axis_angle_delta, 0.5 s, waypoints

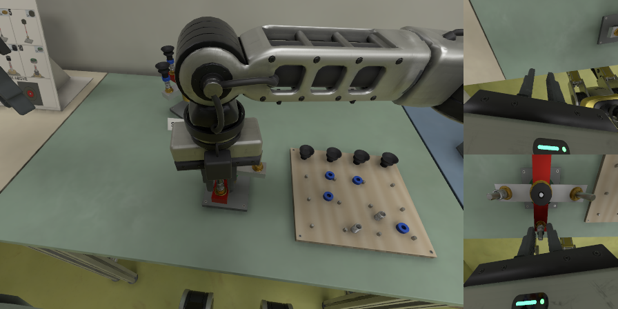R 301 51 933, 0 0 -100, 21 -98 0, 23. L 330 349 1052, 0 0 -100, -38 -93 0, 25. Base. Camera 115 9 1242, 62 7 -78, 12 -99 0

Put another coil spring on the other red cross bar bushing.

right position: 0.5 -5.6 4.4; rotation: 0.53 -0.53 -0.66 0.2
base: 0.0 0.0 0.0
